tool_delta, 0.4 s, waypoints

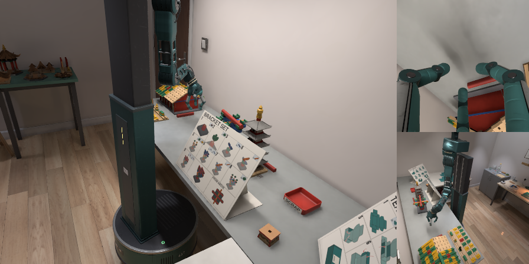R 14 607 1557, 8 98 16, -87 -1 49, 51, tips 0 -34 152, 29 17 153, -30 17 153. Base. Camera 729, 2 45 89, 100 -5 0

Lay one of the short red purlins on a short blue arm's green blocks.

R494532502492505415501t500500500i501500500m500500500 B500500500
